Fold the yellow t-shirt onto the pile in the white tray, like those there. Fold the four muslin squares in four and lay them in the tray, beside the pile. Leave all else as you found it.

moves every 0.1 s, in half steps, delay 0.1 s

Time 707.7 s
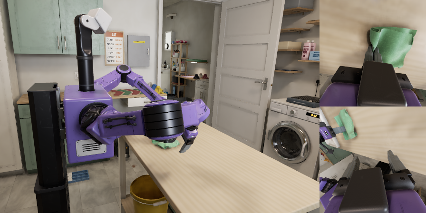C515 R520601477473582551538557427085e501542374 L505631549500600500550500413007e444537591

hold
hold
hold
L500504500
hold
L500506500
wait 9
L500504500
hold
L500506500
hold
hold
hold
hold
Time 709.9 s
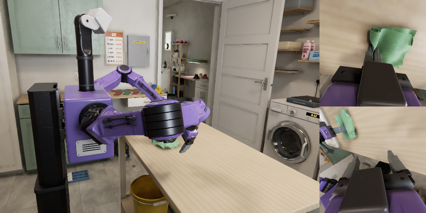C515 R520601477473582551538557427085e501542374 L505631549500600500550500413007e444537591

hold
hold
hold
hold
L500504500
hold
L500506500
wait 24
L500500500
L500498500
L497488501
L496478505499500497500
L492458510495502496495
L488444515491504495500
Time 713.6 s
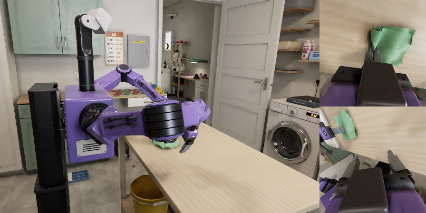C515 R521601477473582551538557427085e501542374 L505628549500600499550499413005e442536591

L485436518487506494500e438494532
L483434524486506493500e430502537
L480436527486508493500
L479438531486508493500
L478440535484508492500
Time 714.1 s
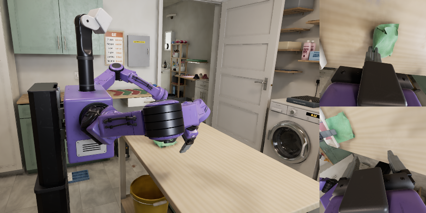C515 R520601477473582551538557427085e501542374 L502615554505599490545488412005e428535598

L474444538484508492500
L472448543482508492500
L472454545484508492500
L474462546484506492500
L478468541487506494500
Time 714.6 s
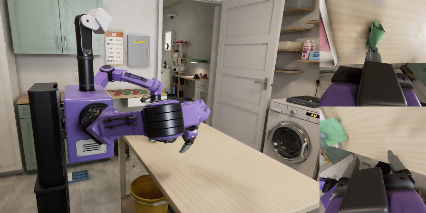C515 R520601477473582551538557427085e501542374 L496605563510597478540475412004e413540604

L482476534489504494500
L485482525493504496500
L490490516494502498500
hold
hold
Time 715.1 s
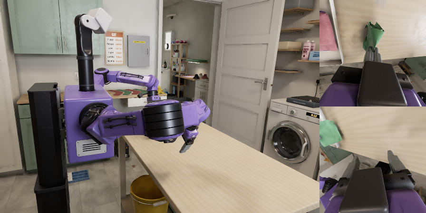C515 R520601477473582551538557427085e501542374 L494601568512595472537469412004e406543605

hold
hold
hold
hold
hold
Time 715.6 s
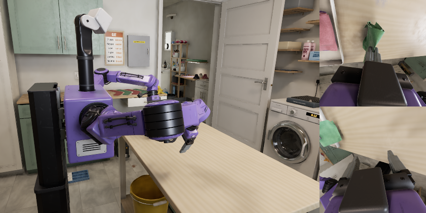C515 R520601477473582551538557427085e501542374 L494601568512595472537469412004e406543605

hold
hold
hold
hold
hold
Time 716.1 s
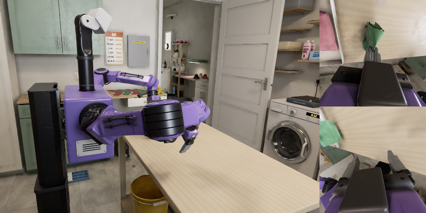C515 R520601477473582551538557427085e501542374 L494601568512595472537469412004e406543605

hold
hold
hold
hold
hold
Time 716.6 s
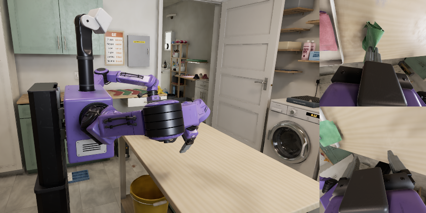C515 R520601477473582551538557427085e501542374 L494601568512595472537469412004e406543605

hold
hold
hold
hold
hold
hold
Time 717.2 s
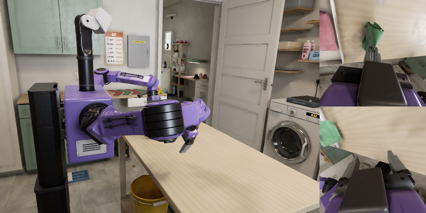C515 R520601477473582551538557427085e501542374 L494601568512595472537469412004e406543605

hold
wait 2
L495474509
L492452516e487502500
L492452516
hold
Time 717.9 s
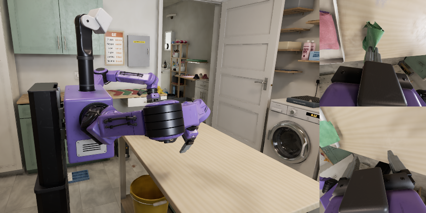C515 R520602477473582551538557427085e501542374 L493597569513595472537469412004e405543605

L499488504500502500500
hold
hold
hold
hold
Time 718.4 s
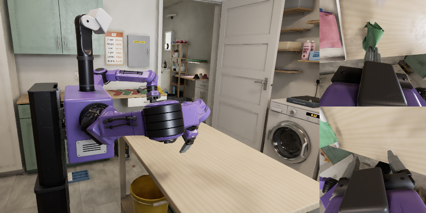C515 R520601477473582551538557427085e501542374 L493594570512595472536469412004e404543605

hold
hold
hold
hold
hold
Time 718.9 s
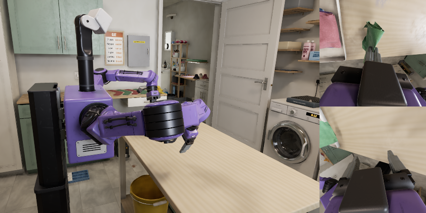C515 R520601477473582551538557427085e501542374 L493594570512595472536469412004e404543605

hold
hold
hold
hold
hold
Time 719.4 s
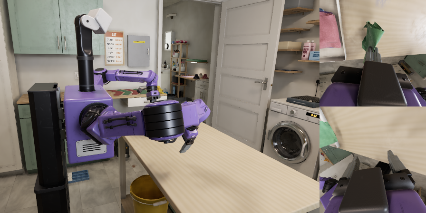C515 R520601477473582551538557427085e501542374 L493594570512595472536469412004e404543605

L496508505498500499500
L494516511496500499500
L488528521492500497500
L483534530491500497500
L481538536489500494500
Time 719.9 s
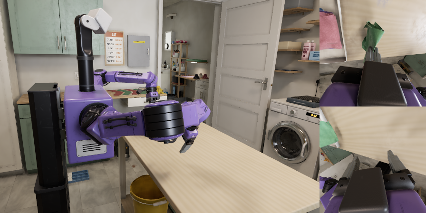C515 R520601477473582551538557427085e501542374 L492597572513594470536467413004e403545606

L480538540487500494500
L481536542486500493500
L480530546486500493500
L479524550485500495500
L476520551487500495500
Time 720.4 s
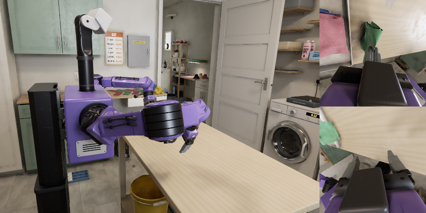C515 R520601477473582551538557427085e501542374 L487605581518590460534456417004e394555607

L476516553487500495500
L475512555489500494500
L475508555489500494500
L475506555489500494500
L479502550491500497500
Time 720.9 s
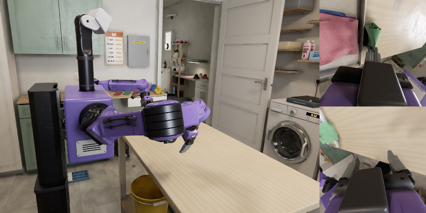C515 R520601477473582551538557427085e501542374 L482607592521586453532448421004e388561606

L481502544492500497500
L486500535494500498500
L489500526494500498500
L492500516
hold
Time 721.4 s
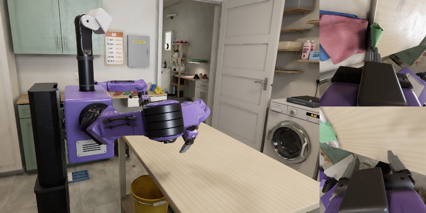C515 R520601477473582551538557427085e501542374 L480607599522583449532444423004e386562606

hold
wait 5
L497500508
L492500516
L487500532498500499500
L481502544
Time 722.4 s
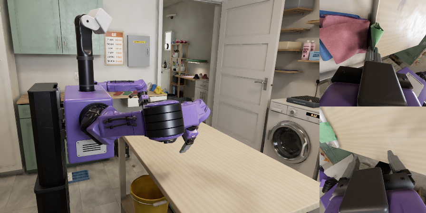C515 R520601477473582551538557427085e501542374 L479607601522583449532444423004e386563606

L478504552496500499500
L477508554498500499500
L477512554500500500500
L477514554504500501500
L477520549509500503500
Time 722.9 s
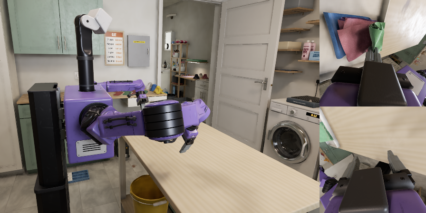C515 R520601477473582551538557427085e501542374 L475608610523582447531443424004e385563606

L478526545516500508500
L483528537520500509500
L488528530522500510500
L494524519520500509500
L496518511517500506500
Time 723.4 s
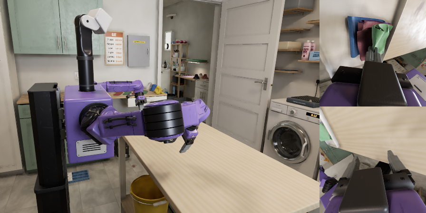C515 R520601477473582551538557427085e501542374 L471614619519588457534453418004e386563606

L498512506511500504500
hold
hold
hold
hold
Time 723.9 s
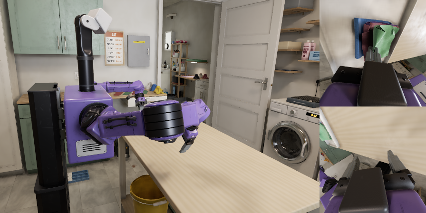C515 R520601477473582551538557427085e501542374 L471616620516591463535459416004e385563606

L497506503509500503500
L496514505518500508500
L496520505526500511500
L496522505531500515514
L498520506533500515505
L497516508535500516518
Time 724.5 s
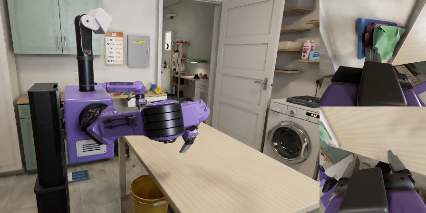C515 R520601477473582551538557427085e501542374 L470619621511596474537471412007e385564606

L497514509535500514500
L494510513533500514525
L492506518526500511500
L491498520516500508500
L492482516509500503500
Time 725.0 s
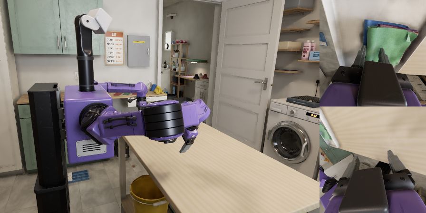C515 R520601477473582551538557427085e501542374 L469621623502600496538496408040e387562606

L497464508504500501494
L511442491502498501500
L528432474502498501492
L549442456500498500500
L564462442500498500496
